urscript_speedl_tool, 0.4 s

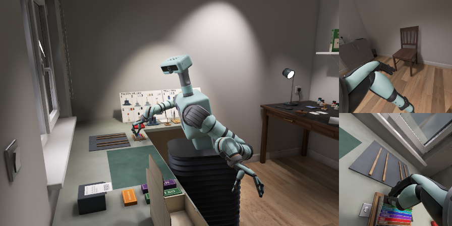R -264 602 1812, -8 100 -2, -99 -7 15, 1, tips 13 32 103, 20 41 104, 5 50 106. L 285 534 864, -18 82 -54, -94 2 34, 81, tips 13 10 103, 18 -89 104, 3 -90 105. Base. Camera 649, -1 24 97, 100 2 0

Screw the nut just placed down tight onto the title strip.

speedl(in_tool([0.000, 0.000, 0.000, 0.00, 0.00, 0.00]), a=5) # right
rq_move(237) # right
set_thumb([-0.002, -0.037, 0.013]) # right
set_index([0.003, 0.016, 0.005]) # right
set_middle([0.003, 0.035, 0.014]) # right
speedl(in_tool([0.000, 0.000, 0.000, 0.00, 0.00, 0.00]), a=5) # left
rq_move(0) # left
set_thumb([0.000, 0.000, 0.000]) # left
set_index([0.000, 0.000, 0.000]) # left
set_middle([0.000, 0.000, 0.000]) # left
set_base([0.000, 0.000, 0.000])
